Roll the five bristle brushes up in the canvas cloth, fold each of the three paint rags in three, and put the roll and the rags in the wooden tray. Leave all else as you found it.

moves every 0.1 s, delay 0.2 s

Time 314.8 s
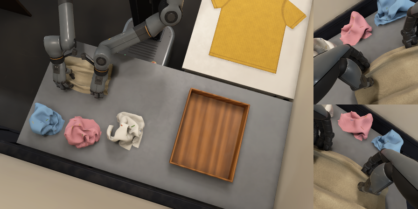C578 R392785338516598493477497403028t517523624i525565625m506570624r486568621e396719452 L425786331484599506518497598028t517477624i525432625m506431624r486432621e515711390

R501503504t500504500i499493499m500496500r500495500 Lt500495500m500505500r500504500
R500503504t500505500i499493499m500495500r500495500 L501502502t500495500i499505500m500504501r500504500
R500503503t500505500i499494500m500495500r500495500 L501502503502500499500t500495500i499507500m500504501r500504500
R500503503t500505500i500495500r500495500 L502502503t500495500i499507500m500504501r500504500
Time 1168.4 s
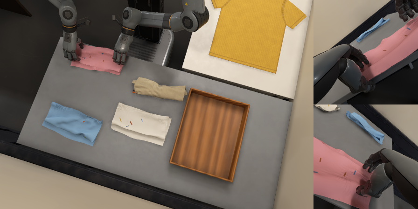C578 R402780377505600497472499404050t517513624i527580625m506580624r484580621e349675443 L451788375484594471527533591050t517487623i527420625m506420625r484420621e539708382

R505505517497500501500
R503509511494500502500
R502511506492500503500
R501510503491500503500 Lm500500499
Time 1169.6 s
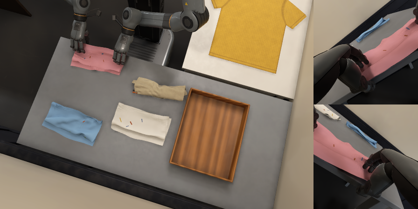C578 R405788389497595467474468409050t517513624i527580625m506580624r484580621e355688451 L451789375484594471527533591050t517487624i527420625m506420624r484420621e539708382

Lt500498500
R500501500500500500500t500505500i500497500m500498501r500497500 Lt500499500i500503500m500503500r500503500
R501501501499500501500t500507500i500495500m500496501r500495500 L500501501499500501500i500505500m500505500r500505500
R501501502498500501500m500495500 L500501502498500501500m500505500
R501501504498500500500t500500499i499494500m500494500r500495500 L501501504497500501500i499505500m500505500r500505500
R501501504497500500500t500499500i499494500r500496500 L501502505497500501500i499505500m500505500r500505500
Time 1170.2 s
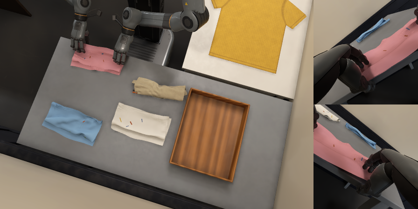C578 R405788389496594466474466410046t517516624i526577625m506580625r485578621e355689452 L451788375484594470527534590048t517487624i526423625m506421625r485423621e539708382

R502502504496500501500t500498500i499494500m500494500r500496500 L501502505496500501500i499505500m500505500r500505500e496502502
R502502505495500502500i499494499m500494499r500496500 L501501505495500501500i499506500m500506500r500505500
R501502505495500502500i499494500m500494500r500496500 L501501504495500502500t500501500i499506500m500501499r500505500
R501502505494500502500i499494500m500494500r500496500 L502502505495500502500i499506500r500505500
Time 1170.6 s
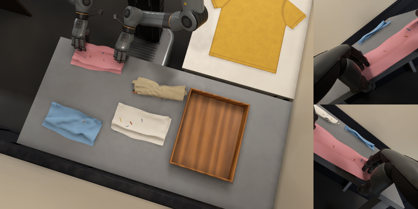C578 R406788390495592461474461412040t516517624i526571625m506576625r485573621e356691452 L452789376482592465526539588043t517486624i526429625m506424625r485429621e538709384

R502502505494500502500i500495500m500494500r500496500 L501502505494500502500i499506500r500505500
R502502505493500502500i499493499m500493499r500496500 L501501505493500502500i499507499m500499500r500505500
R502502505492500502500i499493499m500493499r500496500 L501501505492500502500i499508499r500505500
R501502505493500502500i499494500m500494500r500496500 L501501505492500502500i499507499r500505500
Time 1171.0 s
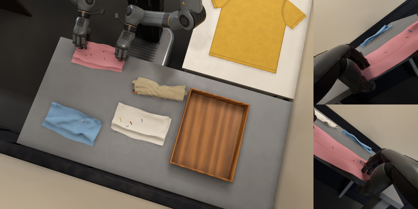C578 R406788392492587452476452416035t517516624i525565625m506571625r486568621e358694454 L452789378480588457525547584041t517487624i525434625m506426624r486434621e536711386

R501501505493500502500i499494500m500494500r500496500 L501501505492500502500i499506499r500505500
R501501505493500502500i499493500m500494500r500496500 L501501505493500502500i499507499r500505500
R501500504495500502500i499492499m500493499r500496500 L501500504495501502500r500505500
R502500504496500501500i499491499m500493499r500496500 L501499503496501501500i499506500r501506500
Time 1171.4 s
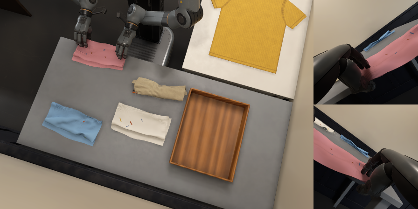C578 R407788393489581442477441422030t517516624i525560626m506565626r486563621e361698455 L452789380477581446523558578038t517487624i525440625m506425624r486440621e534714390

R501499504i500496499m500493499r500496500 L501498503498500501500i499506499r501506500
R501498503499500501500i500498499m500494500r500496500 L500498503i499507499r501506499
R501498502i500499499m500494500r500496500 L500498503499500500500i499507499r501507499
R500499501i500502499m500494499r500495500 L500498502
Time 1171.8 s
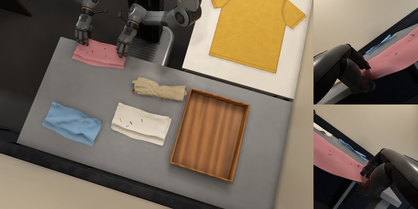C578 R407787395488577437478436426025t517516624i524556626m506559625r486559621e363699456 L453788381475577441523563574036t517487624i524444625m506425624r487445622e533715392

Rm500493499r500495500 Lt500486499i500505498m500503500r499493500
R500500500t501510499i499494498m500497498r501493500 Lt501476496i499509495m500506499
Rt501520497i499488496m500496497 Lt502469493i499513494m500509498r499493500
Rt502528493i499482493m500493495 Lt502477493i499512495m500508498r500501500
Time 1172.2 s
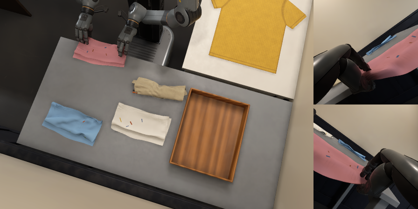C578 R407787395487576437479435427020t517516624i524552625m506553625r487553621e363699456 L453787382475577441522564573032t517487624i524451625m506425624r487452621e533715392

Rt502526492i499485493m500492496r500499500 Lt502481494i499512495m500507499
Lt503481494m500505500r500504500
Rm500492497 Lt503479494m500505500r500505500
Rt502521493m500491497 Lt503479493
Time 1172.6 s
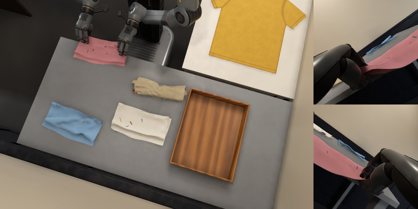C578 R408786395487576436479435427003t517530622i524548624m506550623r487547621e363699457 L453787382475577441522564573008t516469622i523455623m506436622r487445621e533715392

Rt502522493 Lt503478493m500504499r500504500
Rm500491496 Lm500504499r500504500
Rt503523493m500490496 Lt503478492
Rt503523492 Lt503478492i499514493m500503499
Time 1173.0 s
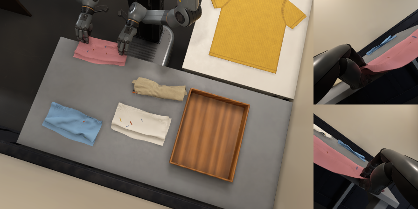C578 R407786395487576436479435427002t517530622i524548624m506549625r487547621e363699457 L453787382475577441522564573005t517468622i523454623m506439623r487449621e533715392

Lr500502499
Rm500490495 Lt503478492
hold
hold
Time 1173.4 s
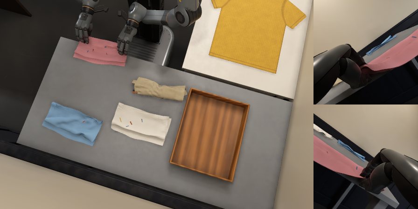C578 R408786395487576436479435427001t517531623i524549624m506549625r487547621e363699457 L453787382475576441522564573003t517466622i524452624m506442622r487451622e533715392

hold
R499501499 L500500499
R499499499501500499500 L500498498501500500500
R500496498502500499500 L500496498502500500500
R500493497503500499500 L499495498502500499500
R499489496503500499500e491489496 L499493496503500499500e502495491
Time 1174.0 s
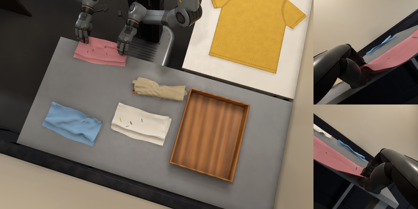C578 R407785395488576437478436427001t517531623i524548624m506549625r487547621e362699457 L453786382475577441522563574003t517466622i524451624m506442622r487452621e533714391

R498486494504500499500 L498490495504500499500e503493489
R498485491505500498500 L498488493505500499500e506492488
R497483489505500498500 L497486491505500498500
R497482488505500498500 L497484490505500498500
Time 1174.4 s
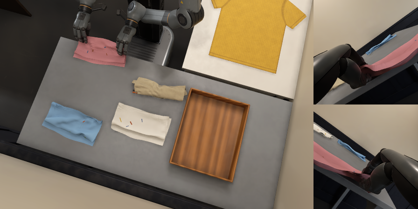C578 R407780393489580441478441423001t517531623i524548624m506548625r487547621e359694456 L452783380476580445523559577002t516465622i524451624m506442622r487452621e535712388

R496482488506500499500 L497484490506499498500
R496481488506500499500 L497483490506500498500
R496480489506500498500 L497482489506500498500
R497479489506500497500 L497481488507500498500
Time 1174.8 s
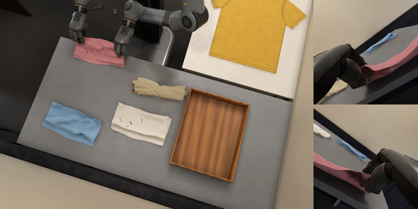C578 R405772388491585449476448418001t517531623i524548624m506548625r487547621e353687455 L451776376479586453525551582002t516465622i524451624m506442622r487452621e538708383

R497478489507500498500 L496480488507500498500e506487486
R497476489507500498500 L496479489507500498500e505487486
R497477490507500498500 L496479489507499498500e505488489
R498482491505500498500 L498483491505499498500
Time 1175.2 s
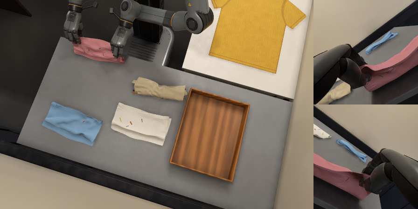C578 R404764384493590456475456414001t517531623i524548624m506548625r487547621e349678455 L450769372481590461526543586002t516465622i524451624m506442622r487452621e542703377

R499487494504501499500 L498488494503500499500
R499493497 L499494496502500500500
L500498499501500500500
R500500500
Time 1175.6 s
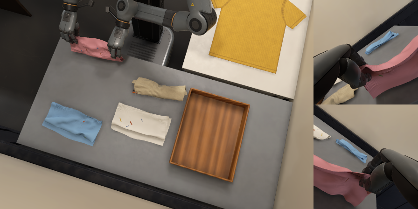C578 R404756381496594465473465410001t517531623i524548624m506548625r487547621e346670455 L449761368484594469527535590002t516465622i524451624m506442622r487452621e544699374

hold
hold
hold
hold
